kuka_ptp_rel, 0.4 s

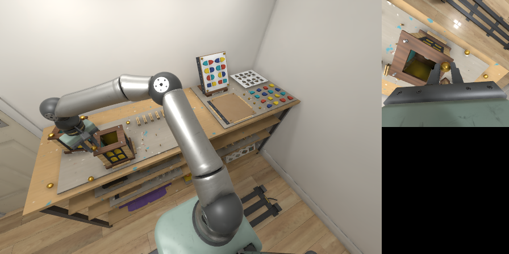R joints 2 55 70 85 -53 77 -143, 496 355 192, 0 0 -100, -58 81 0, 24. Torso joints 579. Base. Camera 2 116 726, 58 -29 -76, -44 -90 0

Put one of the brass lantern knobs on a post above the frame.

PTP_REL {A1 -0.21, A2 0.63, A3 -0.63, A4 0.25, A5 -0.53, A6 -0.82, A7 0.17}
GRIP(16.0)
